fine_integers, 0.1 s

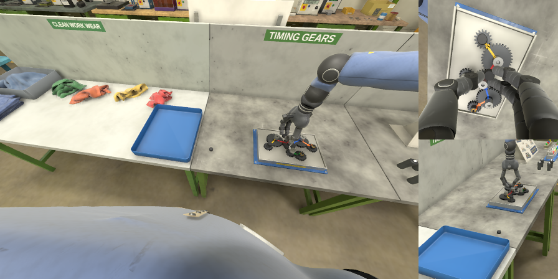R 704 -202 119, 0 1 -100, 91 41 0, 13, tips 0 -19 176, 15 18 178, -15 15 178. Base. Camera 126 20 716, 54 21 -81, 35 -93 -1
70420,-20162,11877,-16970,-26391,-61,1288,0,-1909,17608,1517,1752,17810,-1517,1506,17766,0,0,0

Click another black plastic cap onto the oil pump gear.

67965,-25749,13134,-17278,-26113,38,22,0,-1283,17370,1517,1220,17652,-1517,1036,17599,0,-4,3
